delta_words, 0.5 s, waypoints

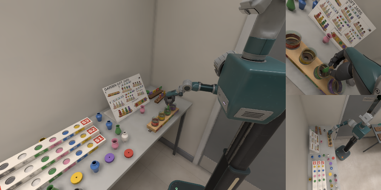R 233 646 917, -1 100 2, -90 -2 44, 5, tips 15 37 124, 24 56 125, 6 58 125, -10 42 56, -22 42 51. Base. Camera 780, 2 53 85, 100 -3 0

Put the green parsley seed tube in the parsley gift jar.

R down 37 tipaway 1 close 5t501513496i498494498m499494497r500500500l501499500 B500500500
